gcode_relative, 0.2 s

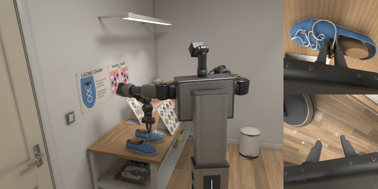R 523 -52 182, 0 0 -100, 96 28 1, 50. L 395 375 84, 0 0 -100, 45 89 0, 18. Base. Camera -1276 355 852, 97 4 -25, 2 -100 -7

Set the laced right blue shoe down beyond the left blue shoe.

T2 G91 G1 X0.0 Y0.0 Z0.0 A0.0 B0.0 C0.0 S33.0
